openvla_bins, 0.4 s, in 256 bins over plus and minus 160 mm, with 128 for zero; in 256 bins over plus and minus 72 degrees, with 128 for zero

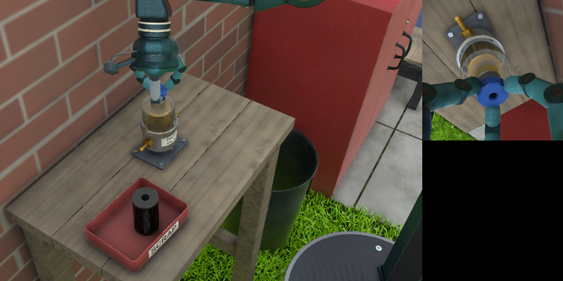R -110 -108 1077, -4 52 86, 1 -86 52, 28, tips 0 -23 150, 20 11 151, -19 11 151. Camera 1676, 5 -72 -70

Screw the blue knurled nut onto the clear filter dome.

128 128 128 124 190 187 24 128 128 128 128 128 128 128 128 128
